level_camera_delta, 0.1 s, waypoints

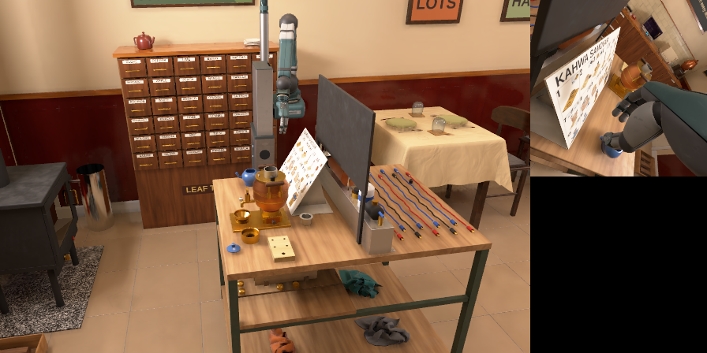R 84 709 2037, -11 99 0, 0 0 -100, 32, tips 15 24 124, 22 71 125, 4 71 125. Base. Camera 974, 0 43 90, 100 1 0

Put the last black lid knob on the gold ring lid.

R568467545505475504501t500500500i500500500m500500500
